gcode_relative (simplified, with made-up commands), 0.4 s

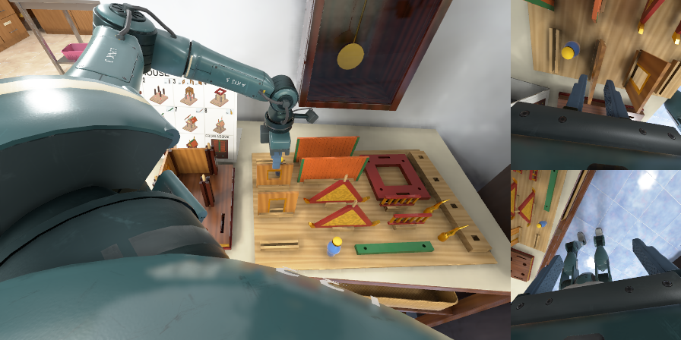R 382 -166 455, 0 0 -100, 0 -100 0, 110. L 435 376 137, 1 1 -100, -63 -77 -1, 28. Base. Head 49 49. Camera 81 59 629, 44 50 -75, 75 -66 0

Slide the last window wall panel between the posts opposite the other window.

T2 G91 G1 X0.2 Y0.0 Z-23.7 A-0.4 B0.4 C-0.6 S28.2
